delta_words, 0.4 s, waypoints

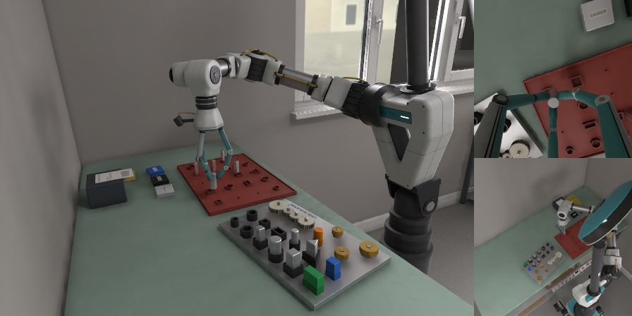R -92 368 867, 0 100 0, 46 0 89, 16, tips 0 -13 199, 13 7 199, -13 8 199. Base. Camera 1301, -2 34 94, 100 5 0

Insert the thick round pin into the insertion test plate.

R right 85 up 1 near 99 tipaway 0 close 15t500506498i492495497m507495498 B500500500
